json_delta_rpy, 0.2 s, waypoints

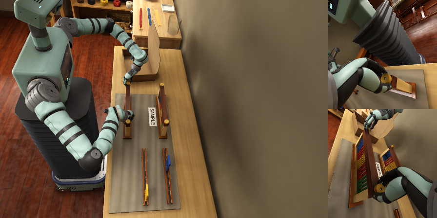R 363 -101 981, 0 0 -100, 71 71 0, 22, tips 13 22 105, 20 56 106, 5 57 106. L 365 204 980, 0 0 -100, 70 71 0, 22, tips 13 -22 105, 20 -57 106, 5 -56 105. Base. Camera 353 -841 2058, 17 60 -78, 99 -9 14

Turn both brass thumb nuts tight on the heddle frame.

{"right": {"position": {"x": 0.1, "y": -0.4, "z": -0.4}, "rotation": {"roll": 0.0, "pitch": 0.1, "yaw": -1.5}, "grip": 0.06, "thumb": {"thumb_x": 2.0, "thumb_y": 17.0, "thumb_z": -5.0}, "index": {"index_x": -1.0, "index_y": -8.0, "index_z": -3.0}, "middle": {"middle_x": 0.0, "middle_y": -8.0, "middle_z": -4.0}}, "left": {"position": {"x": 0.2, "y": -0.3, "z": -0.4}, "rotation": {"roll": 0.0, "pitch": 0.1, "yaw": -1.5}, "grip": 0.06, "thumb": {"thumb_x": 1.0, "thumb_y": -18.0, "thumb_z": -6.0}, "index": {"index_x": -2.0, "index_y": 9.0, "index_z": -3.0}, "middle": {"middle_x": 0.0, "middle_y": 6.0, "middle_z": -3.0}}, "base": {"forward": 0.2, "left": 0.1, "turn_left": 0.0}}
